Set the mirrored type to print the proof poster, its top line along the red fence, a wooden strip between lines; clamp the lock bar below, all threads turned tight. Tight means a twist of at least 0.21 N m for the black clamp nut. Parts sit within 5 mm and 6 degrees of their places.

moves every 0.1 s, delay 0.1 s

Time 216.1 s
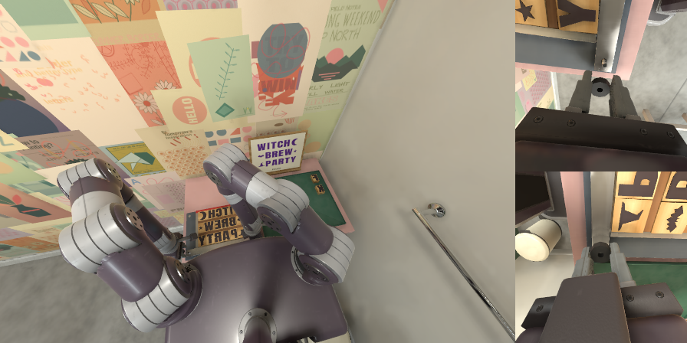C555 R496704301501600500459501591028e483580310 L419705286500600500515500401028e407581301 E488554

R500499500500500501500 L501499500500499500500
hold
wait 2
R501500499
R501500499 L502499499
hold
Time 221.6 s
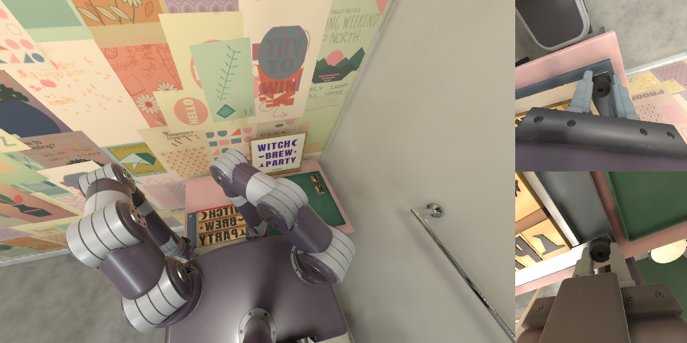C555 R502712302500600500599500487027e485589316 L424712285501600500409500541027e410589304 E488554

R503501504501560500500 L501501503500560501500
R503501504501560500500 L502501504500559501500
R504501504500560499500 L503501504500559500500
R504501503500560499500 L504501504500559500500
R504501503501556499500 L504501503500556500500
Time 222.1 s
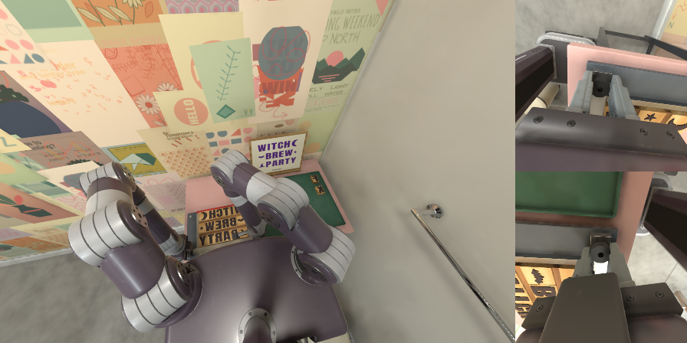C555 R501712303499600499524499403027e486589316 L423713287500600499504501600027e411588305 E488554

R505501502501536499500 L504501502500536499500
L504501500
hold
hold
R505501501501501499511 L504501499500500500511
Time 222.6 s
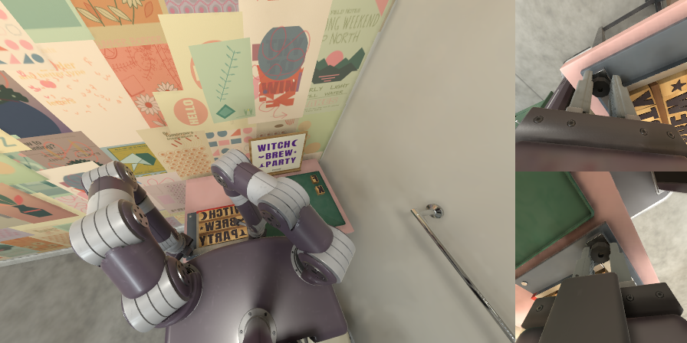C555 R500712303499600500483500402027e486589315 L423713287500600499544501590027e411588305 E488554

hold
L503501500
hold
R500498498500487500500 L500499498501487500500
R502497498500465500500 L503499496500465500500
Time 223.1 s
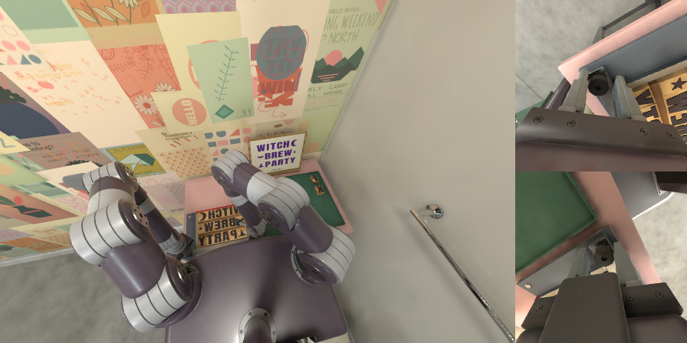C555 R500713303500600500482500402038e484589314 L422713287500600499544501590038e410589304 E488554

R503497499500450500500 L505499497500450500500
R503498499500445500500 L505499499500444500500
R502500499500443500500 L503499499500443500500
R501500499500443500500 L501499499500444500500
R501500499500444499500 L500499499500444500500
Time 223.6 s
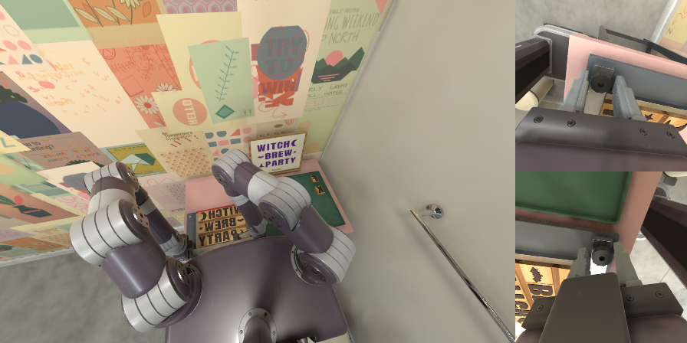C555 R501712302500600500569500428038e485589315 L424713286500600500453501588038e410589304 E488554

R501499499500444499500 L500499500500444500500
R501499500500443500500 L501499500500444500500
R501500500500443500500 L501499500500443500500
R501500500500444500500 L501499499500443500500
R501499499500444500500 L501499499500444500500
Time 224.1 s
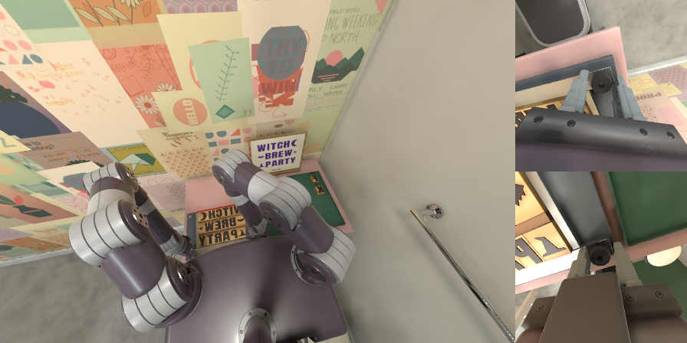C555 R501712303500600500597500523038e486589314 L424713286500600500400500505038e410589304 E488554

R501499499500444500500 L501500499500444500500
R501500499500444500500 L501500500500444500500
R501500499500444500500 L501499500500444500500
R501499499500443500500 L501499499501444500500
R501499499500443500500 L502499499501443500500
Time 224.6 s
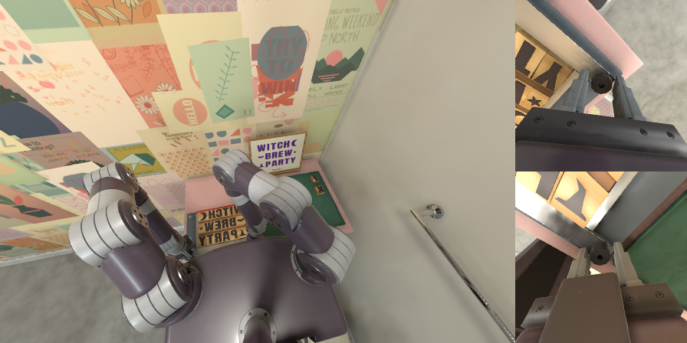C555 R501712302500600500540500591038e486588314 L424713286500600500436500423038e411589304 E488554

R501500499500444500500 L502499499500443500500
R501500500501444500500 L501499499500444500500
R502499500501444500500 L501499499500444500500
R501499499500444500500 L501499499500444500500
R501500499500444500500 L501499499500444500500
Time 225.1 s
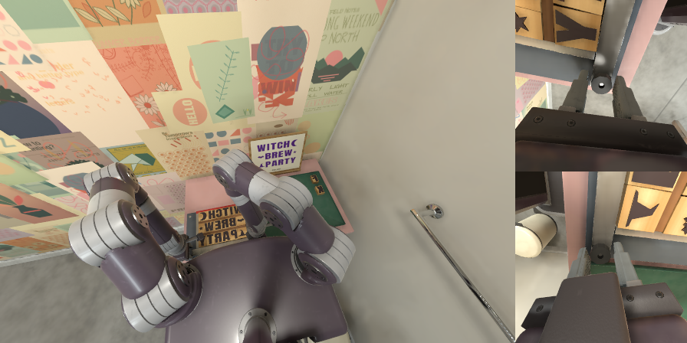C555 R501712303500600500442500581038e486588314 L424713286500600500534500406038e411589304 E488554

R501500499500443500500 L501499499500443500500
R501499499500444500500 L501499499500443500500
R501499500500444500500 L501500499500444500500
R501499500501444500500 L501500499500444500500
R501500499501452501500 L501499499500452501500
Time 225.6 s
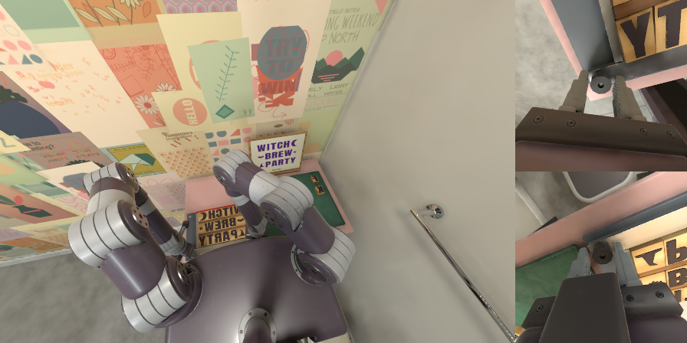C555 R501712302500600499400500492038e486588314 L424713286500600500598500481038e411589304 E488554

R501500499500468500500 L501499500500468501500
R502500499500483500483 L501499500500483500483
hold
R502499499500499500500
hold
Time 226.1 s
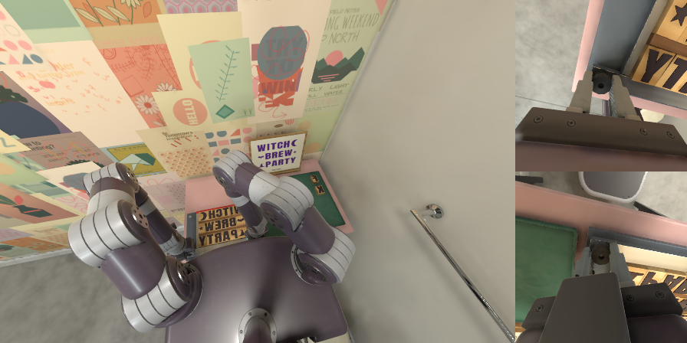C555 R501712303500600500418500443027e487588314 L424713286500600499595500533027e412589304 E488554

R503499500500513500500 L502499499500513501500
R503499500500536500492 L502499499500535501492
R503499500500552500500 L501499499500552500500
R503499500500558500500 L501499499500558500500
R503499500500559500500 L501499499500558500500
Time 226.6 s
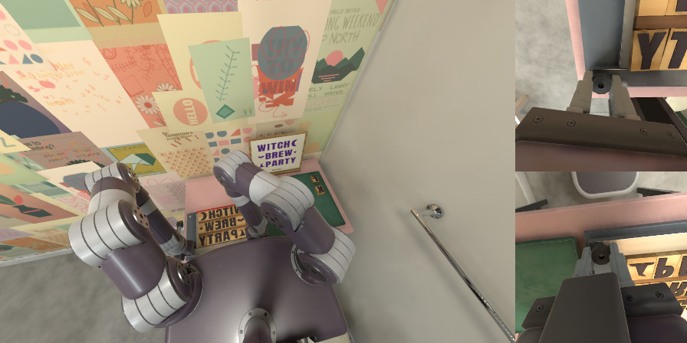C555 R501712302500600500400500492027e487588314 L424713286500600500598500479027e412589304 E488554

R503499500500560500500 L501499499500558500500
R503499500500560500500 L501499499500558500500
R502499500500559500500 L501499500500558500500
R502499500500559500500 L501499500500558500500
R502499500500559500500 L501499500500558500500
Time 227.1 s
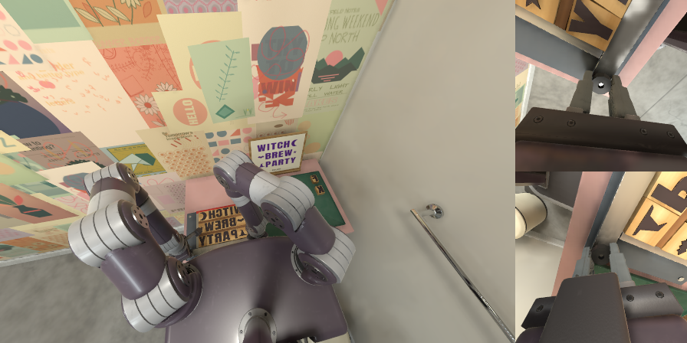C555 R501712302500600500445500583027e487588313 L424713286500600500529500404027e412589304 E488554

R502499500500559500500 L501499500500557500500
R502499500500559500500 L501499500500557500500
R502499501500560500500 L501499500500558500500
R502499501500560500500 L501499500500558500500
R502499501500559500500 L501499500500558500500
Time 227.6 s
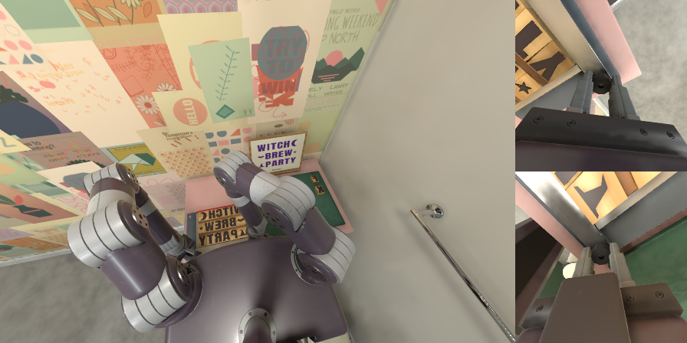C555 R501712302500600500536500593027e487588313 L424713286500600500439500421027e412589304 E488554

R502499501500559500500 L501499500500558500500
R502499502500559500500 L501499500500558500500
R502499502500559500500 L502499500500558500500
R502499502501560500500 L502499500500558500500
R503499502501560500500 L502499500500558500500
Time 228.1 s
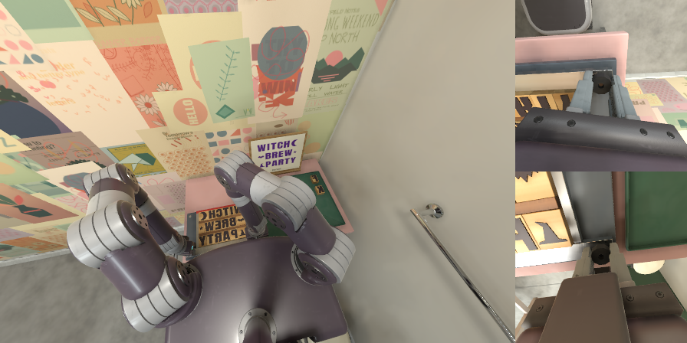C555 R501712302500600499600500504027e488588314 L424713287500600500403500525027e412589304 E488554

R503499502501559500500 L502499500500558500500
R503499502501559500500 L502499500500557500500
R503499502501560500500 L502499500500557500500
R503499502501560500500 L502499500500558500500
R504499501501559499500 L502499500500558500500
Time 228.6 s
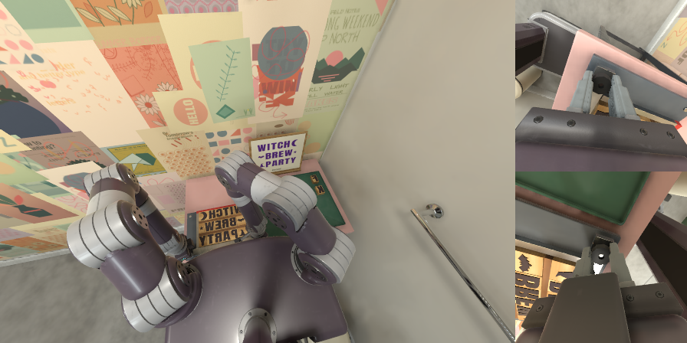C555 R501712302500600499551500414027e489588313 L424713286500600500474500597027e413589304 E488554

R504499501500559499500 L502499500500558500500
R504499501500547500500 L502499500500545500500
R504499501501524499500 L502499500500523500500
hold
R504499501500502499500
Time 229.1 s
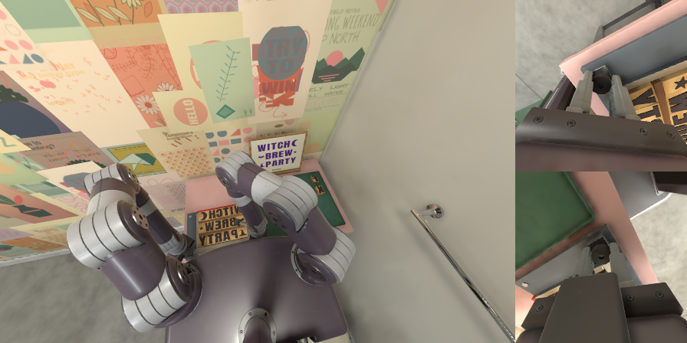C555 R501713303499600500482500402027e489588313 L424713286500600500545500589027e413589303 E488554

hold
hold
hold
R504499501500501499511 L502499499500500500511
hold
hold
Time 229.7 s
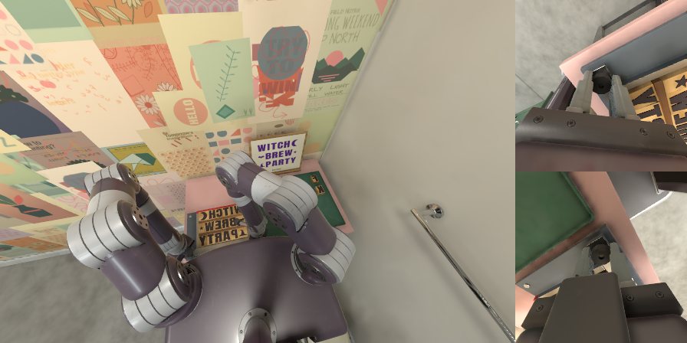C555 R502712303500600499480499402038e489588314 L424713286500600500545500589038e413589303 E488554

hold
R499500498501488500500 L500499499500487500500
R500500498501466500500 L500499499500465500500
R501499499500450500500 L501499499500450500500
R501499500500444500500 L501499500500445500500
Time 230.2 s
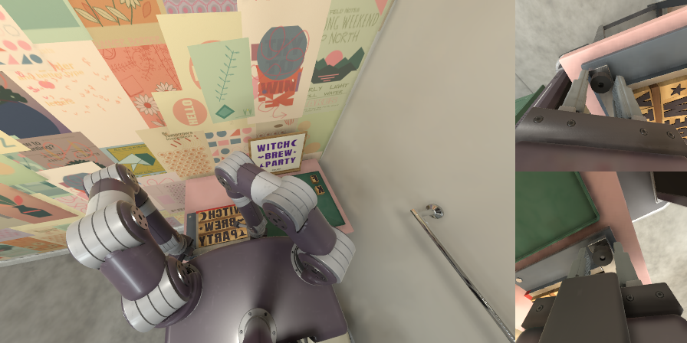C555 R501713302500600500502500400038e488588312 L424713286500600499524500597038e412589303 E488554

R501499500500443500500 L501499500500444500500
R501499499500443500500 L501499500500443500500
R501499499500444500500 L501499499500443500500
R501500499500444500500 L501499499500444500500
R501500499500444500500 L501499499500444500500
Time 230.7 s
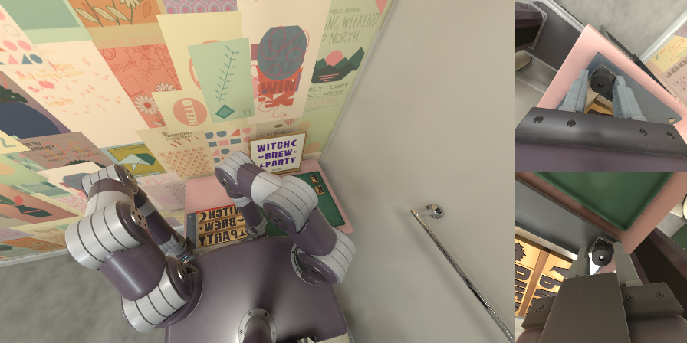C555 R501712302500600500587500450038e488588312 L424713286501600500429501571038e411589302 E488554

R501499499500443500500 L501499499500444500500
R501499499500443500500 L501499499500444500500
R502499499500444500500 L501499500500443500500
R502500499500444500500 L501499500500443500500
R501500499500444499500 L501499499500444500500
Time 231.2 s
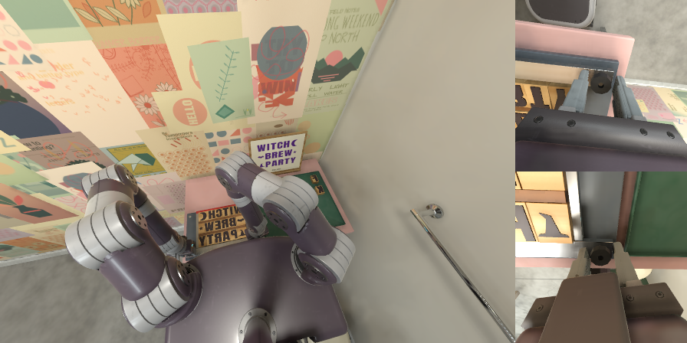C555 R501712302500600500581500558038e488588312 L424713286500600500406500465038e412589302 E488554

R501499499500444499500 L501499499500444500500
R500499500500444500500 L501499499500444500500
R501499500500444500500 L501499499500444500500
R501499499500444500500 L501499499500444500500
R501499499500443500500 L501499500501443500500
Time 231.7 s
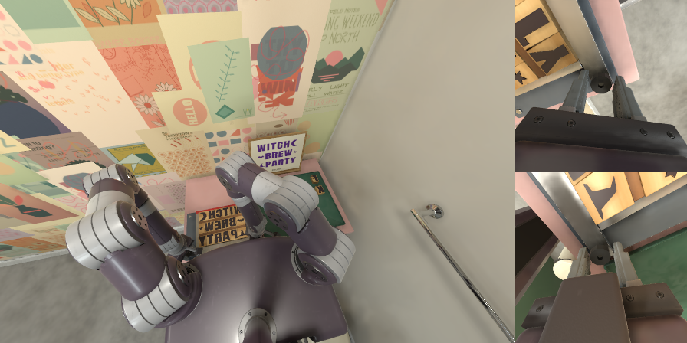C555 R501712303500600500502500600038e488588312 L424713286500600500471500404038e412589302 E488554

R501500499500443500500 L501500500501443500500
R501500499500444501500 L501500499500444500500
R501500499500444501500e497501502 L501499499500444500500e500500499
R501499500501444500500 L501498499500444500500
R501499500501444500500 L502499499500444500500
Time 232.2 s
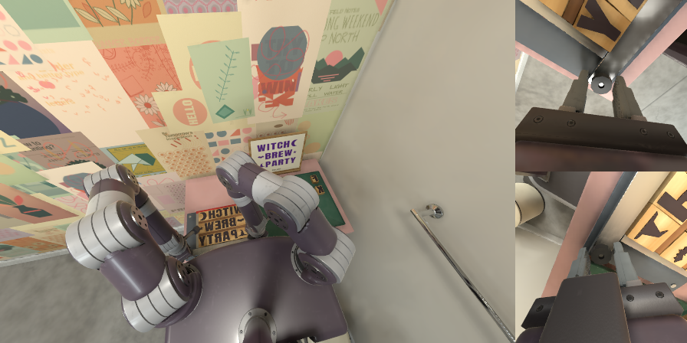C555 R501713302500600499415500553038e488588313 L424714286500600500568500426038e412589302 E488554

R502500499500444500500 L502500499500444500500
R501499499500443500500 L501499499500443501500
R501499499500452500500 L501499499500452501500
R501499499500468500500 L501499499500468500500
R501500499500483501483 L501499500501483500483
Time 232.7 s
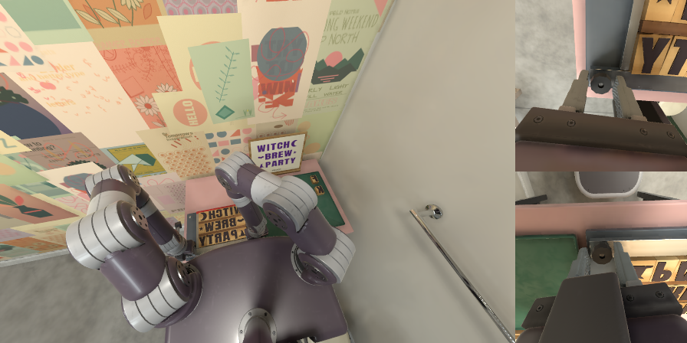C555 R501713302500600500409500458038e488589312 L424714286500600499599501516038e413590302 E488554

hold
R502499499500499500500 L501499499500499500500
hold
R503499500500513500500 L501499499500513500500
R503499500500536500492 L501499499500535500492
